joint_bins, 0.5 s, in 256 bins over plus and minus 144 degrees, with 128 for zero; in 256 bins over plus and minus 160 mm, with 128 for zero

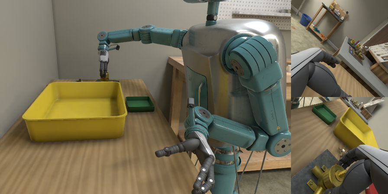R joints 114 65 -115 46 141 -89 -107, 511 -527 76, 1 0 -100, 15 99 0, 61, tips 15 9 124, 21 85 126, 4 85 126. L joints -19 -1 -6 144 105 74 -22, 362 399 78, 88 46 -13, 47 -87 17, 96, tips 15 12 123, 21 -106 124, 4 -106 125. Torso joints 167. Base. Camera 522 797 390, -19 -93 -33, -98 18 4

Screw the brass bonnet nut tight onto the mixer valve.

128 128 128 128 128 128 128 123 127 131 128 128 120 128 128 122 128 128 128 128 128 128 128 128 255 128 128 128 128 128 128 128 128 128 128 128 128 128
